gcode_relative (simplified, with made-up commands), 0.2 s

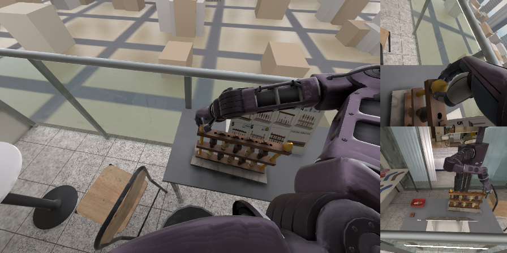R 410 -150 281, -8 -3 -100, 93 35 -9, 20, tips 13 23 104, 19 56 105, 5 56 105, -8 36 47, -18 35 43. Base. Head -15 54. Camera 122 -22 722, 56 -14 -81, -25 -97 0

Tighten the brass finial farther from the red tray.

G91 G1 X0.4 Y0.7 Z-0.9 A0.2 B0.2 C-23.9 S5.2
M100 (thumb) 0.6 3.8 -2.6
M100 (index) -0.3 -3.5 -1.8
M100 (middle) -0.8 -2.8 -1.5
